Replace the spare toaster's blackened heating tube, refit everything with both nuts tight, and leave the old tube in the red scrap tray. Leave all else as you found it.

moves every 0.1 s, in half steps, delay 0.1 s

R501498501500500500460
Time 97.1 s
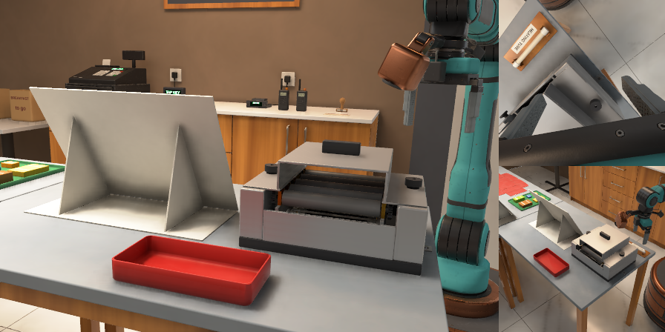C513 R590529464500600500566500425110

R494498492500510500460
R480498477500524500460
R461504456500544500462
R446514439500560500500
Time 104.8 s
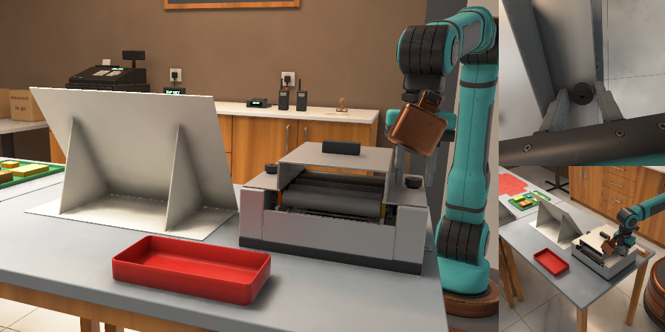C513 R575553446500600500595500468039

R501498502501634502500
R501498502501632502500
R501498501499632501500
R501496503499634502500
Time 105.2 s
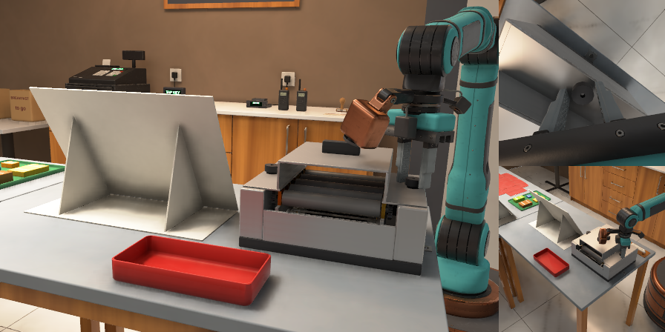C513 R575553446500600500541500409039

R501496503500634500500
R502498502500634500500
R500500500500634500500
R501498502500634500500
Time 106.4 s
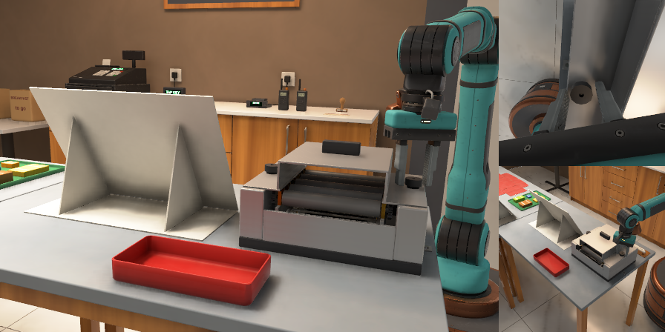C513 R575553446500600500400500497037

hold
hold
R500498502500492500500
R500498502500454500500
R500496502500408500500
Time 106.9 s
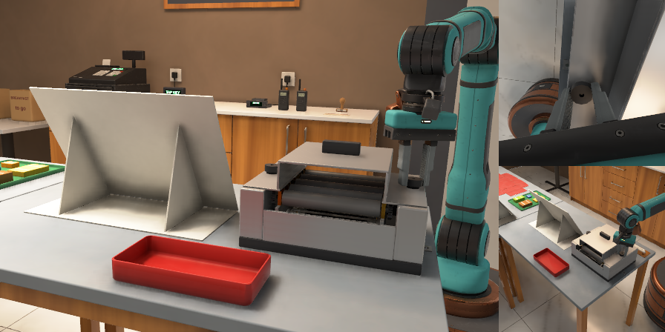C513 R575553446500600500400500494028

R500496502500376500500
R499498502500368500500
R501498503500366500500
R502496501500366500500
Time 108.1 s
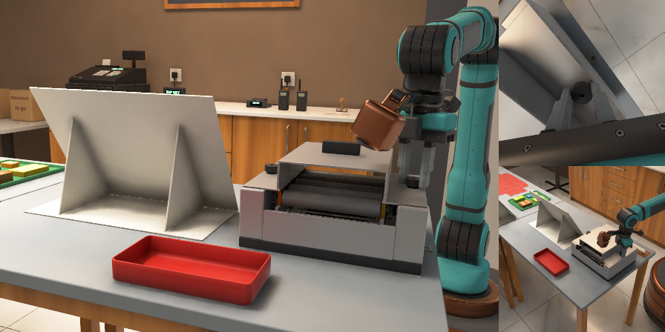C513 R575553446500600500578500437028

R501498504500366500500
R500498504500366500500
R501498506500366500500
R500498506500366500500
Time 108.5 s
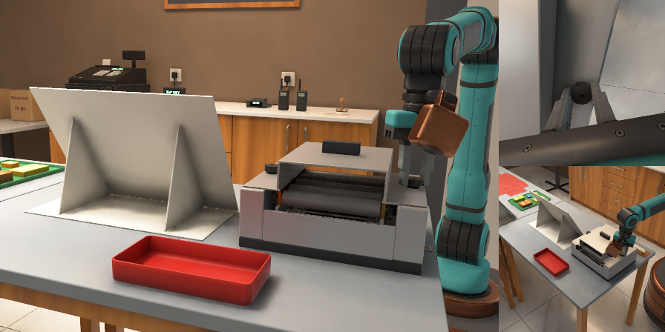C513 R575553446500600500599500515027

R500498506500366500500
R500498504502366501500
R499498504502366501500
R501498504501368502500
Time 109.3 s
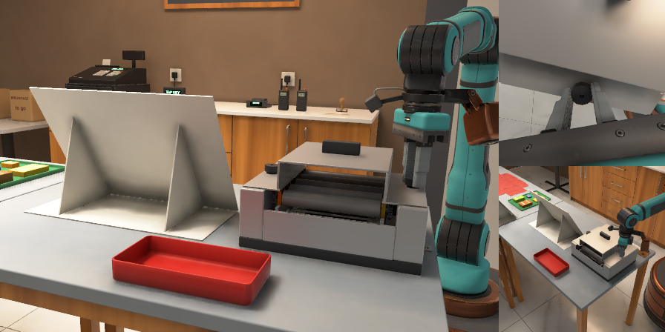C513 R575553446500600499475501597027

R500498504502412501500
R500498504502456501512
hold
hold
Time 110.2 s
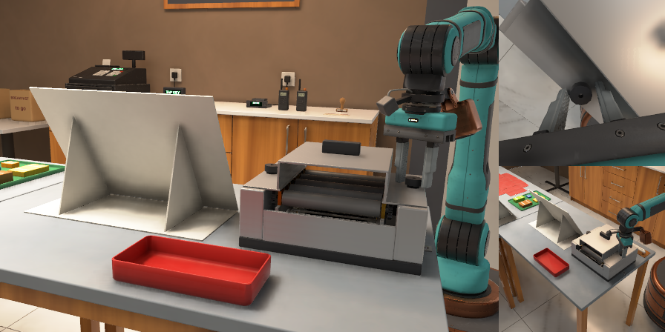C513 R575553446500600500433500574039

R502496501500628500500
R501498503500634500500
R499498502498636499500
R500498502498634500500
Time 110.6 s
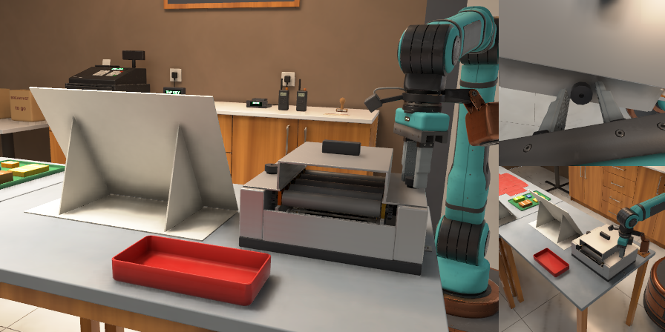C513 R575552446500600501501499600039

R500498502498634500500
R501496504500634500500
R502496503500634500500
R500496503500634500500
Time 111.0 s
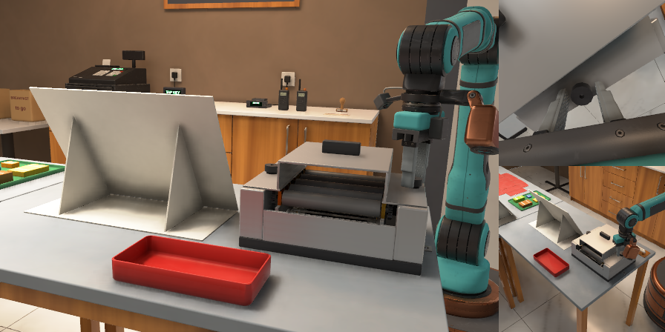C513 R575552446501600500575499566039

R500498503499634502500
R501498503499634502500
R502498502500634502500
R502498500500634500500
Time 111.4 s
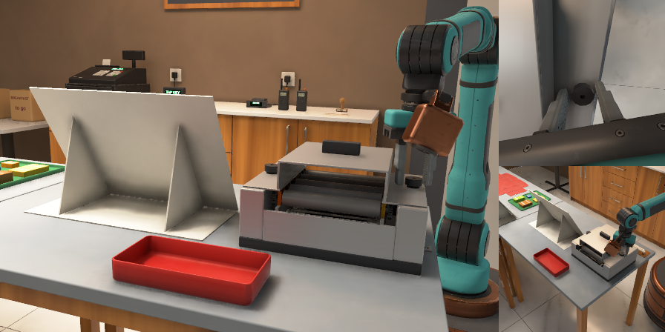C513 R575552446500600500600500499039

R500498500500634500500
R501498502500634500500
R500496503501632502500
R500496503501632501500
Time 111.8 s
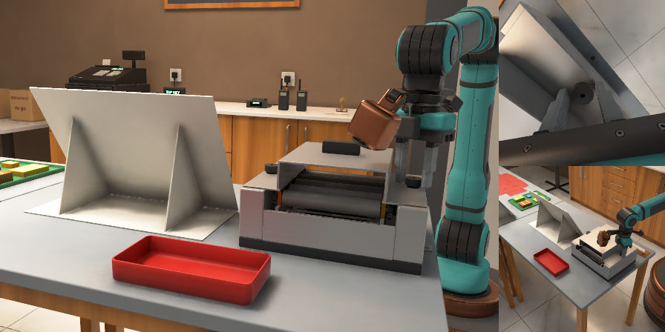C513 R575553446501600500566499425039

R502498501500634500500
R502498501500634500500
R502498502500634500500
R500498502500634500500
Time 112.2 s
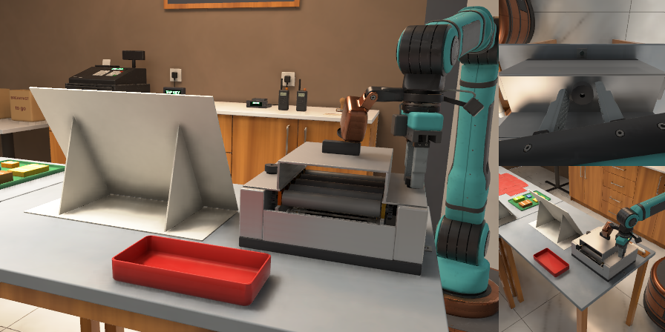C513 R575552446500600500479500402039

R501498502500634500500
R501498502500634500500
R501498501501634499500
R500498503501626498500
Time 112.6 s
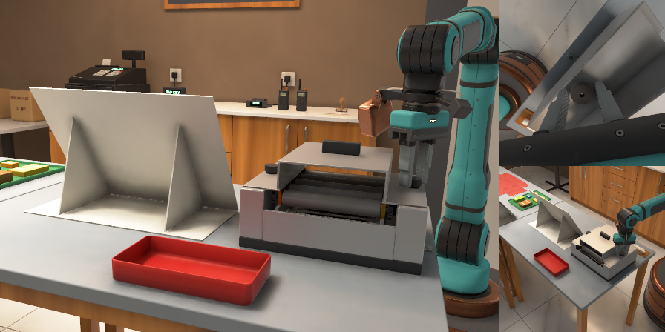C513 R575553446500600499414499450039

R499498502501588498500
R500496502500542500500
hold
R502496502500500500461
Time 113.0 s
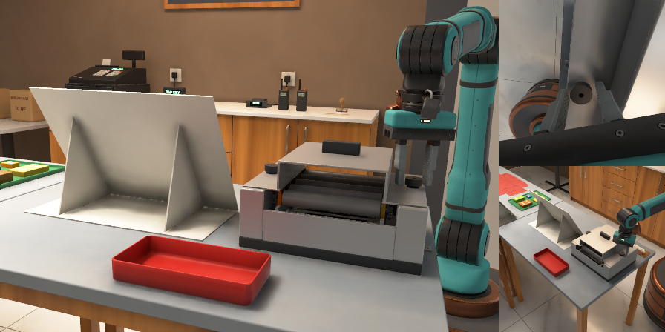C513 R575553446500600500400500497039

hold
R500498502
hold
R500498502500492500500
R500498502500452500500
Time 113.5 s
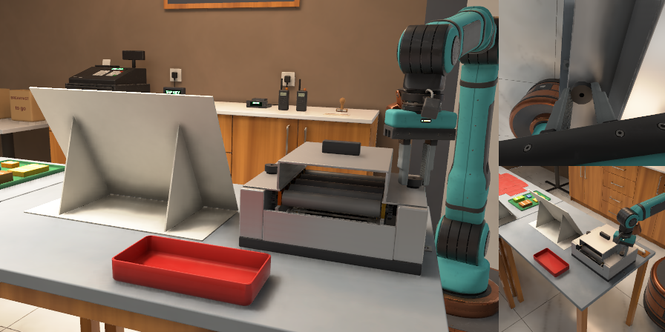C513 R575552446500600500400500497028

R500498502500408500500
R500498502500376500500
R501498502500368500500
R501498503500366500500
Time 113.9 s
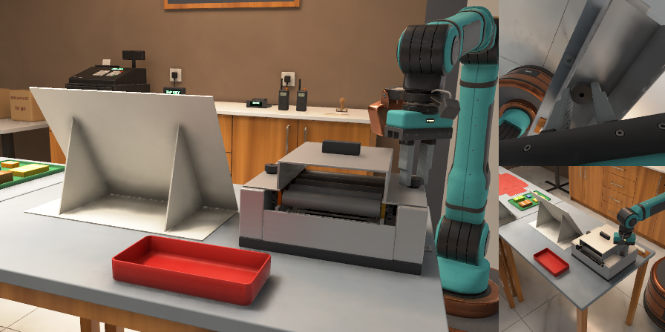C513 R575552446500600500411500454028

R500498503500366500500
R500498503500366500500
R502498504500366500500
R501498504500366500500
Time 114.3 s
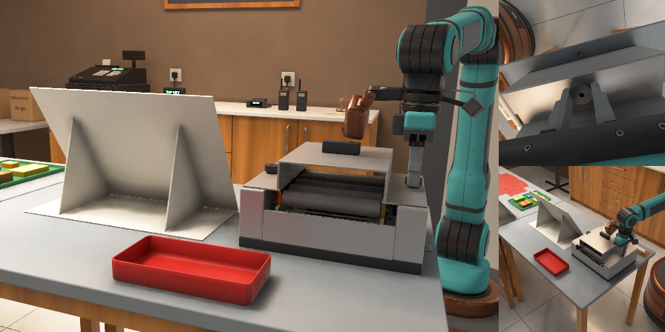C513 R575552446500600500475500403028

R502498504500366500500
R501498504500366500500
R500498504500366500500
R501498506500366500500
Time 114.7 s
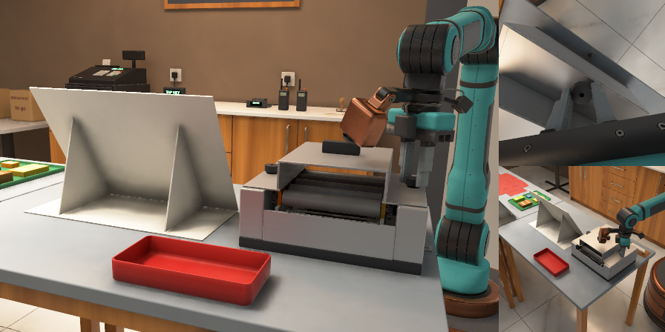C513 R575552446500600500555500416028

R501498504500368500500
R500498504500366500500
R500498506500366500500
R501498506500366500500
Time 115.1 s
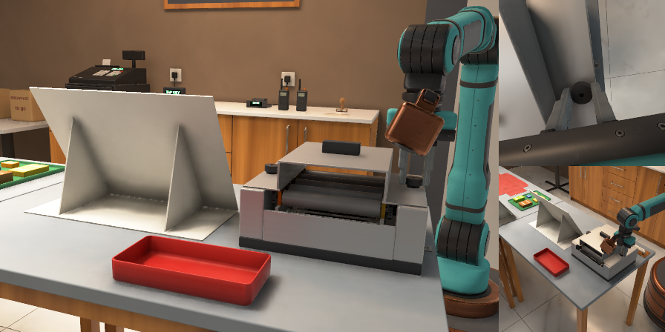C513 R575552446500600500599500484028

R500498506500366500500
R500498506500366500500
R500498504500366500500
R499498504500366500500
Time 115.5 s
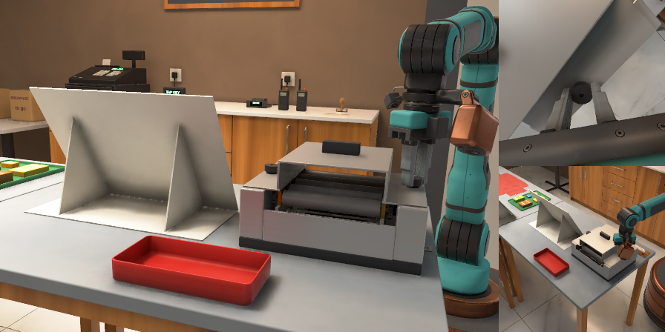C513 R575552446500600500578500563027

R498498504500366500500
R498498505500366500500
R499498504500368500500
R498498504500368500500
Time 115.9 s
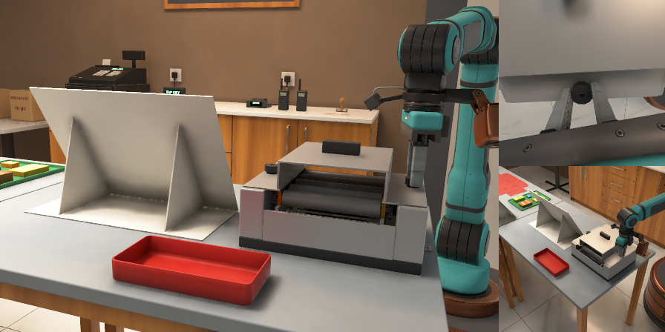C513 R575552446500600500506500600027

R499498504500374500500
R499498504500412500500
R498498503500456500511
hold
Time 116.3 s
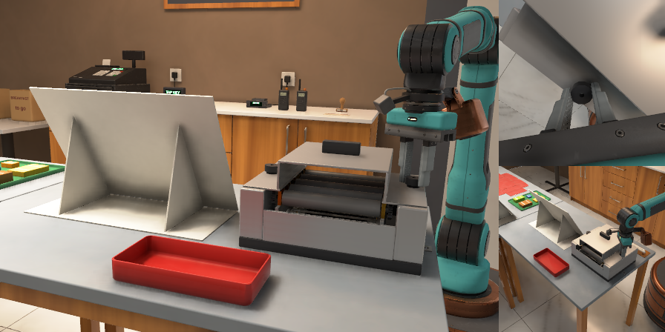C513 R575552446500600500440500580027

hold
hold
hold
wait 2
R501498501500546500500
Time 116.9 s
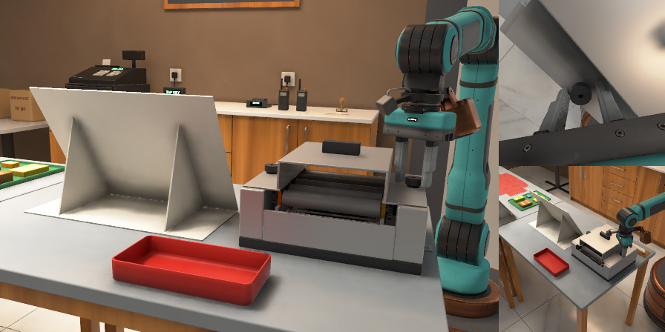C513 R575552446500600500432500574038

R501498501500592500500
R502498501500628500500
R501496503500634500500
R501496503500634500500
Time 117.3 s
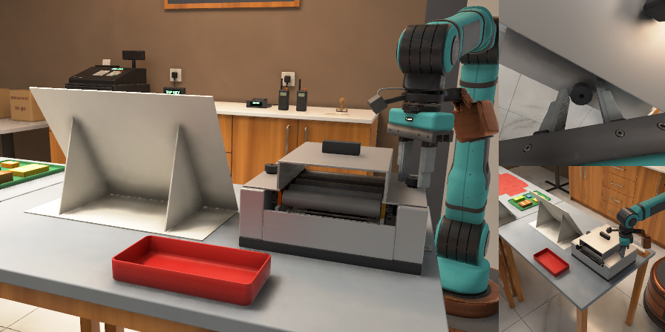C513 R575552446500600500470500595038

R500496502500634500500
R500498502500634500500
R501498502500634500500
R502498503498634501500
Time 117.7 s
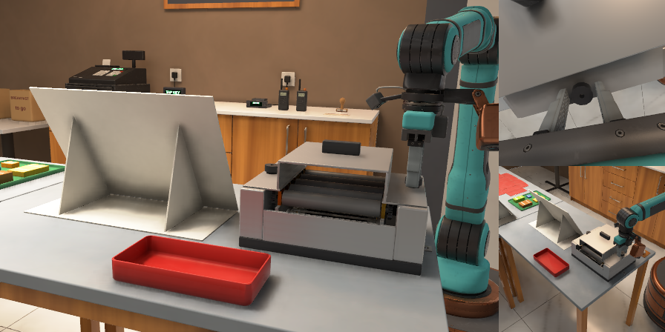C513 R575552446500600501551499586038

R501498504499634501500
R500496503499634502500
R501496503500634500500
R502498500500634500500
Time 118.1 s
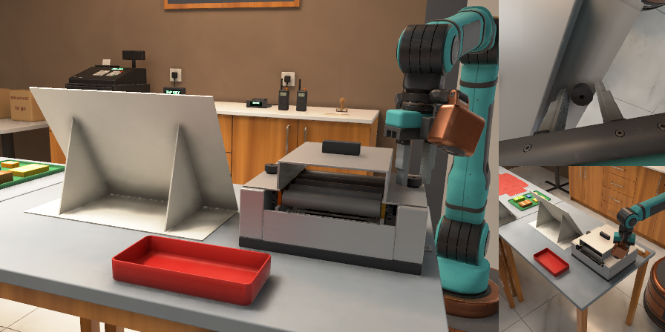C513 R575552446500600500598500520038

R502498502500634500500
R500498502500634502500
R501496502501634502500
R501498502501634502500
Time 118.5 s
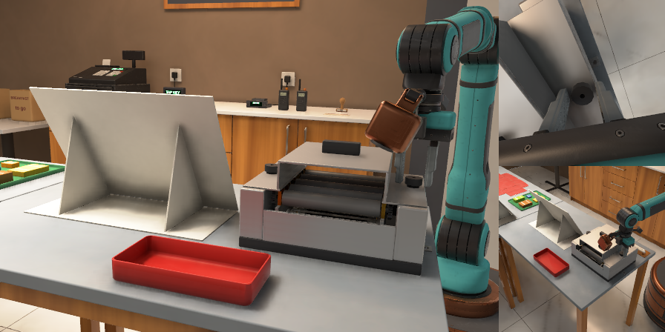C513 R575552446501600500581500441038

R501498501500634500500
R501498503500634500500
R499498502500634500500
R500496502500632500500
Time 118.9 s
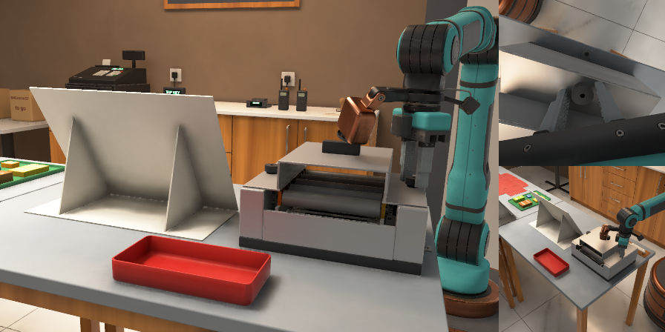C513 R575552446500600500510500401038

R500498502500632500500
R501498502500634500500
R501498502500634500500
R501498501501634499500
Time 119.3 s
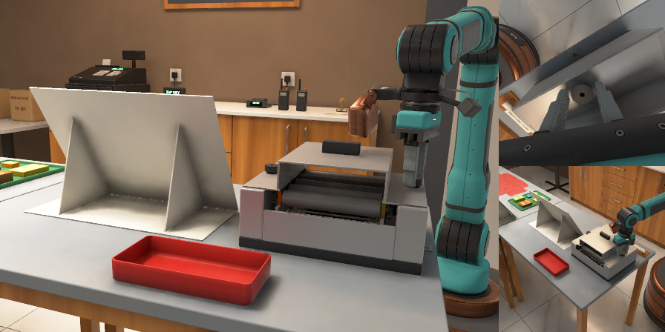C513 R575552446500600499442500419038

R502498501501626498500
R501498503501588498500
hold
R500496502500510500500
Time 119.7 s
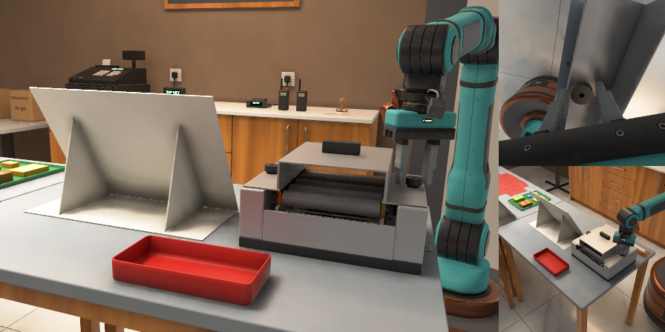C513 R575552446500600500401500487038

R500496502500500500461
hold
hold
hold
hold
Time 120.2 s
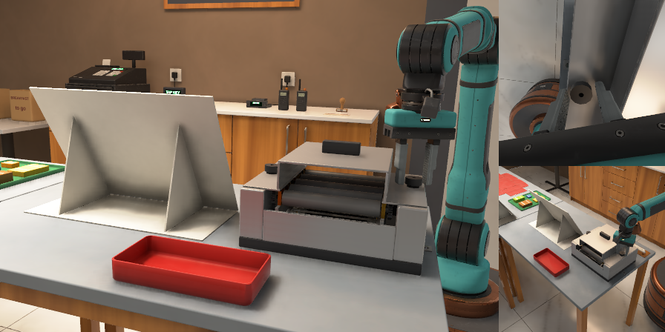C513 R575552446500600500400500497038

hold
hold
hold
R500498502500492500500
R500498502500456500500
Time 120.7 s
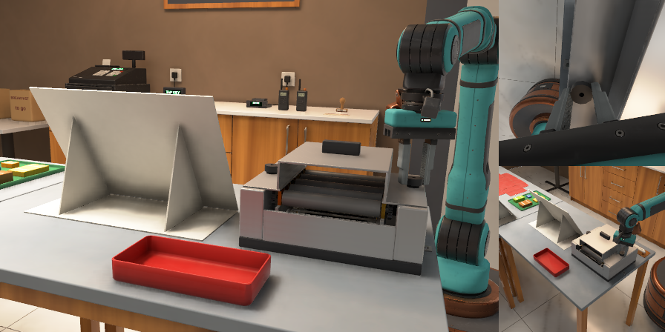C513 R575552446500600500400500496028

R500498502500416500500
R500498502500386500500
R499496502499378502500
R501496503499376502500
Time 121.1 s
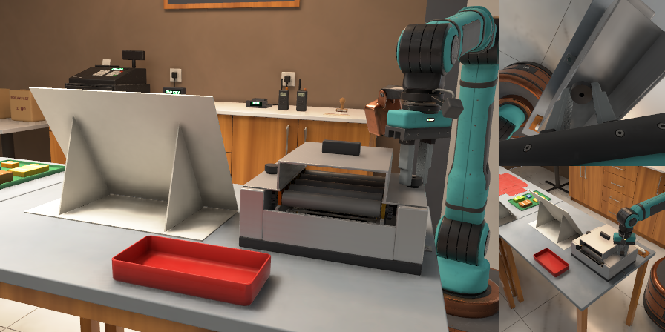C513 R575552446500600500410500457028

R502496501500376500500
R501496501500376500500
R502496503500376500500
R501496504500376500500
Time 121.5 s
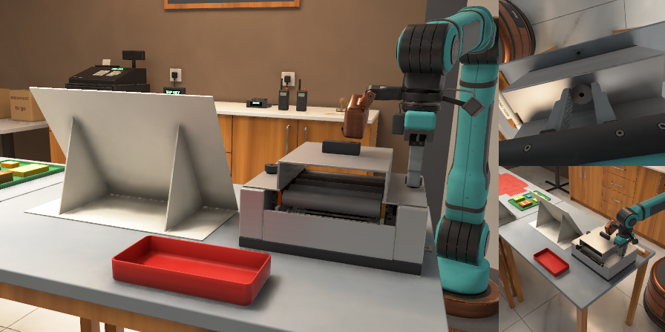C513 R575552446500600500475500403028

R503496504500376500500
R502496504500376500500
R503496505500374500500
R502494505500374500500
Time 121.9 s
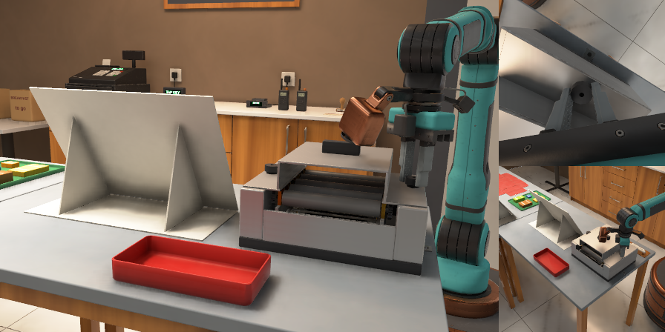C513 R575552446500600500550500413028

R501494506500376500500
R503494506500376500500
R501494506500376500500
R500494506500376500500
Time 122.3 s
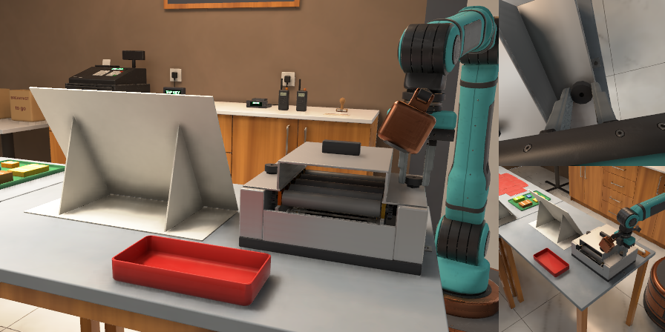C513 R575552446500600500596500473028

R501494506500376500500
R500494506500376500500
R499494506500376500500
R499494506500376500500
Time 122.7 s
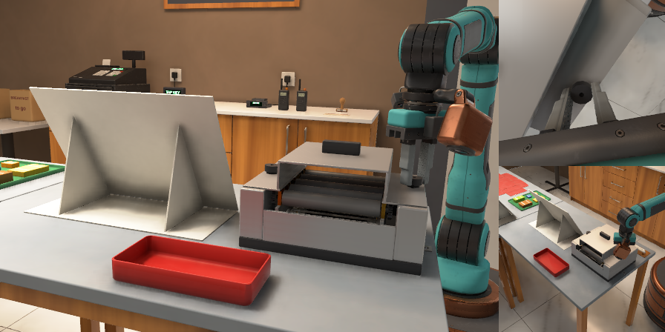C513 R575552446500600500588500548028

R498494506500376500500
R499492504500376500500
R499492506500376500500
R498494505503376501500
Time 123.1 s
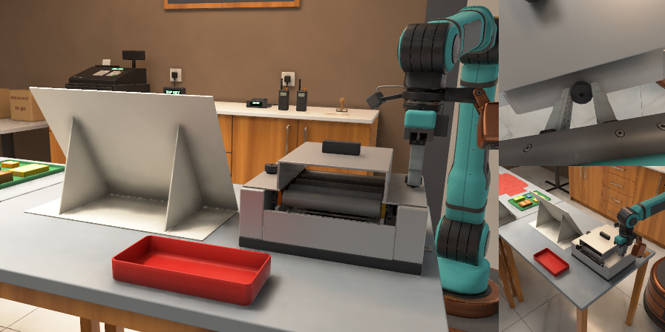C513 R575552446500600499529501596028

R499498504502382502500
R498498504502418500500
R499498504500460500500
hold
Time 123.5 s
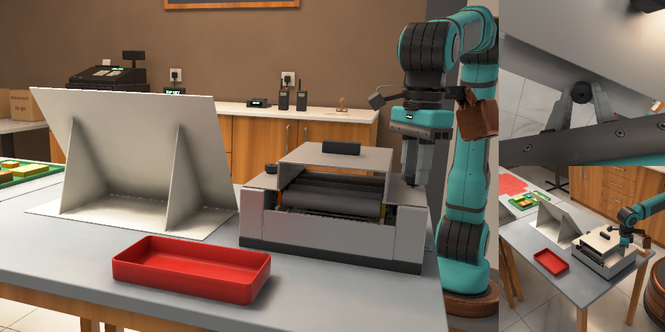C513 R575551446500600500466500594028

hold
hold
R499484502
R499466504
R496438509502504501500
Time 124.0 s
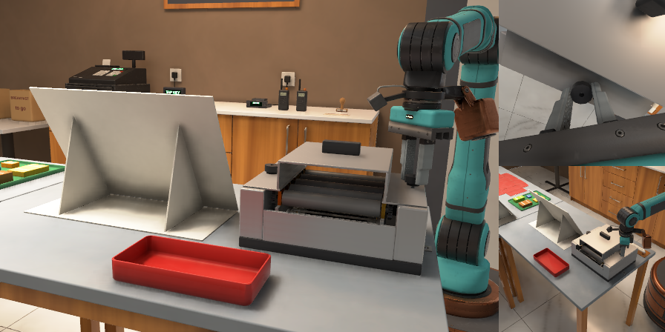C513 R575551446500600500464501593028

R492420521502508501500
R482412547500518500500
R472420577500528500500
R461444605500540500500
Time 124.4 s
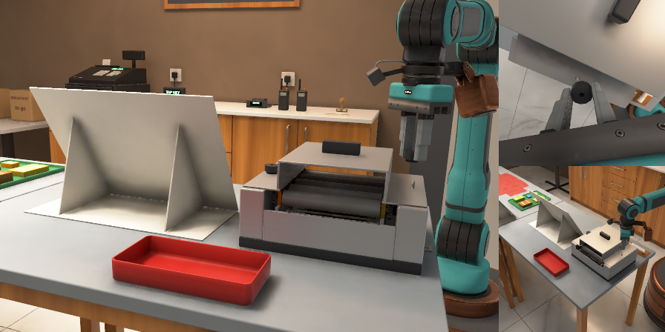C513 R574539449500600500468500595028

R457468619500544500500
R452494623500546500500
R453508625500546502500
R452520625502548502500
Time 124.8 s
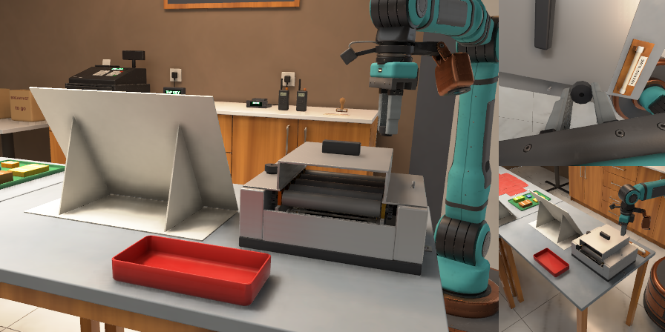C513 R567532466501600500490500599028

R455530622502548502500
R455542618502546500500
R457554614502542500500
R461568606502540501500
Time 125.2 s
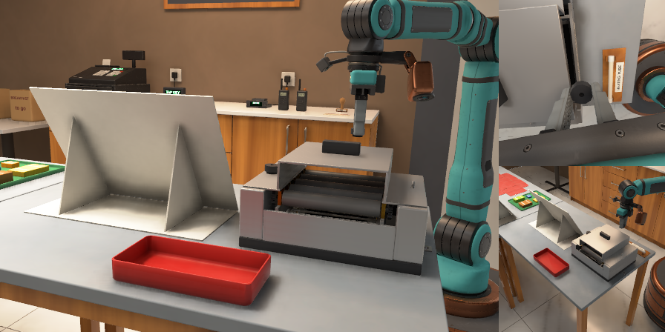C513 R558537490500600500522500597028

R464582595501536502500
R472598579501530502500
R476610565500524500500
R483620546501518502500
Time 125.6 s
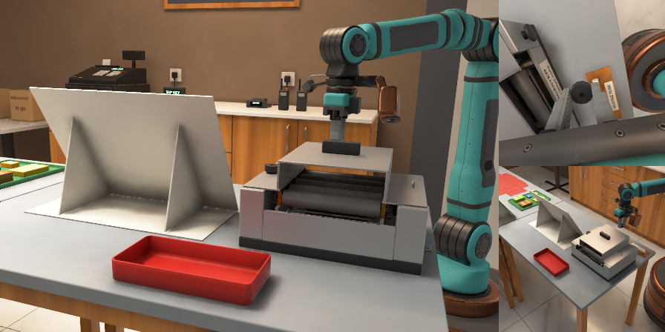C513 R551551507500600500544500590028

R489622531501512502500
R496610516
R500590507
R502560503
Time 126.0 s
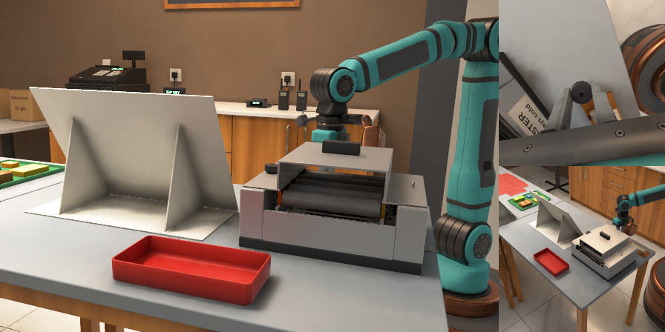C513 R548570514500600500552500586028

R503536501
hold
hold
hold
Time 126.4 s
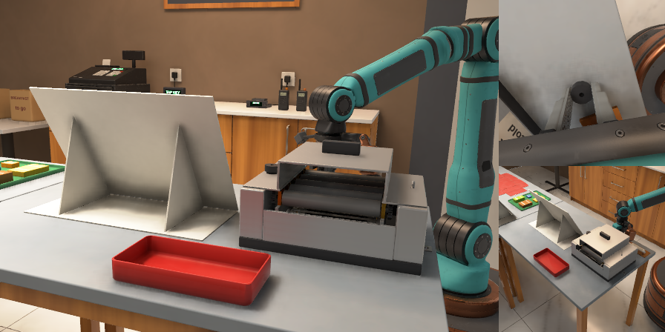C513 R548581514500600500552500586028

hold
R503500501500500500514
hold
hold
hold
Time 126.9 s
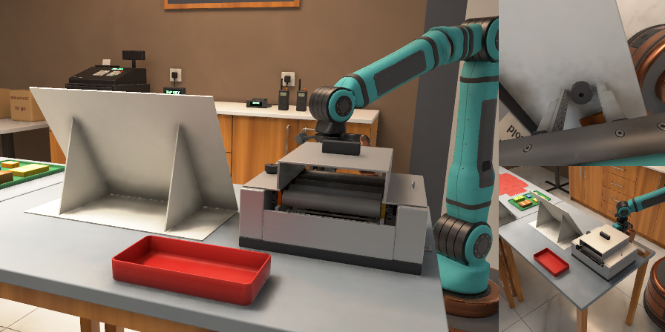C513 R548581514500600500552500586042

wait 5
R502498499
hold
hold
hold
R503470501
R503442501
R499406498500504500500
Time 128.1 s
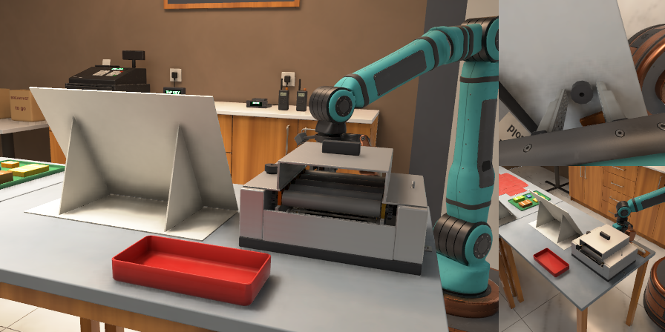C513 R548581514500600500552500586042

R497390495500506500500
R490380487500514500500
R487378480500520500500
R478382469500532500500
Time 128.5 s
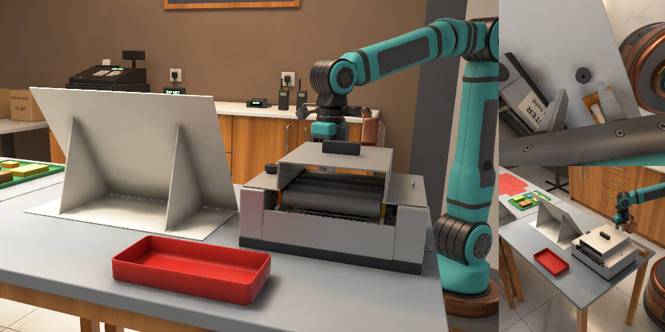C513 R548563513500600500555500584042

R470388460500542500500
R459398448500558500500
R450410435500570500500
R441428423500582500500
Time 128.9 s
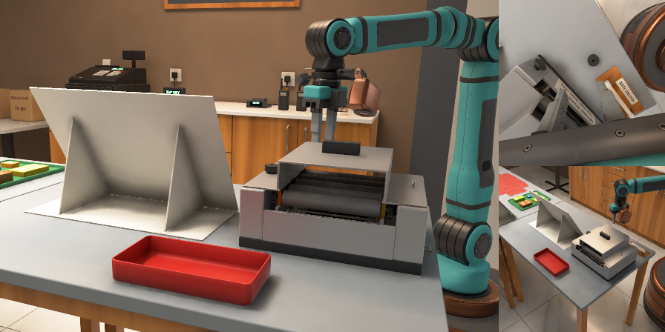C513 R542543506500600500573500568042

R433446413500590500500
R428464407500598500500
R425476405500602500500
R425488402500604502500
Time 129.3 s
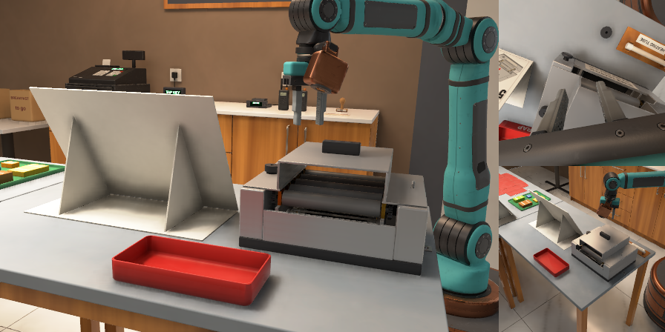C513 R531532492500600500598499521042

R427498402500602502500
R430520409498596502500
R439540419498584501500
R459558446498556501500
